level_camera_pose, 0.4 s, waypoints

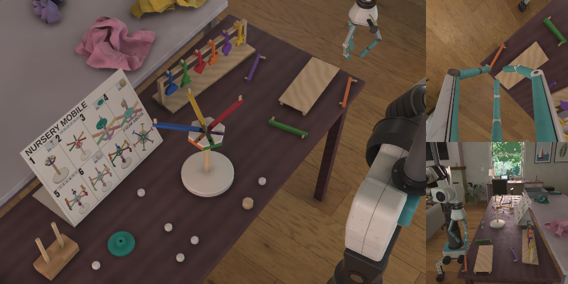R 445 1385 1427, 1 100 0, -96 1 30, 33, tips 0 -23 199, 20 11 200, -19 11 199. Base. Camera 1574, -1 79 61, 100 1 0
R611846607501600500404501530033t500500500i500500500m500500500 B500500500

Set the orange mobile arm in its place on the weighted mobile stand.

R613890607499600500405499530033
